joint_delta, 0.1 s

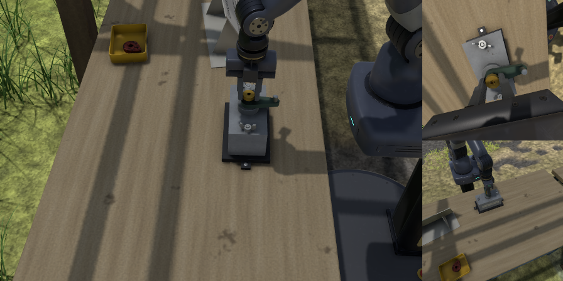R joints -13 29 101 0 50 -75, 439 90 139, 1 0 -100, -100 2 -1, 28. Torso joints 564. Base. Camera 471 964 958, 5 -66 -75, -100 -6 -1

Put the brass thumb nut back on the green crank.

R501500501504499794473 B500500500
